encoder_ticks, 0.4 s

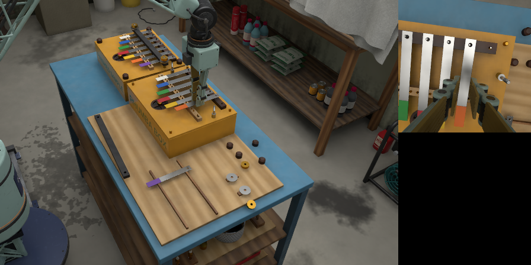R joints 16 35 89 0 56 -15, 826 -225 164, 0 0 -100, -1 -100 0, 20. Torso joints 17. Base. Camera 206 -1215 1072, 39 62 -68, 86 -51 3
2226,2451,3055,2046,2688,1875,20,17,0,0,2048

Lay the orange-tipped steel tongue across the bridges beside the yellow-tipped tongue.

2226,2457,3062,2045,2675,1875,12,17,0,0,2048
